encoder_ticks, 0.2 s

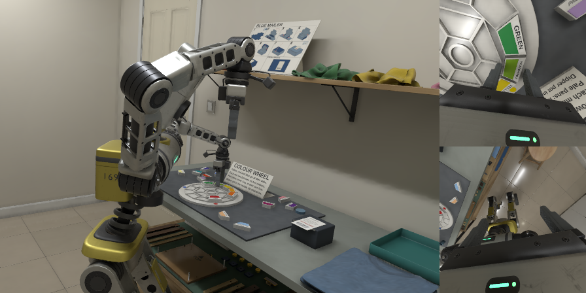R joints -8 144 54 96 -28 108 -132, 283 -189 450, 0 0 -100, 0 -100 0, 110. L joints 54 105 -74 86 -80 72 142, 260 624 52, 0 0 -100, 32 95 0, 46. Torso joints 384. Base. Camera 268 -1121 598, -1 98 -20, 100 3 9
1958,3688,2660,3137,1724,3273,547,110,2666,3241,1206,3028,1142,2867,3665,46,384,0,0,2048

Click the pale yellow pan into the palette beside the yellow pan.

1957,3690,2660,3134,1725,3275,547,110,2687,3257,1218,3020,1141,2909,3623,51,383,0,0,2048
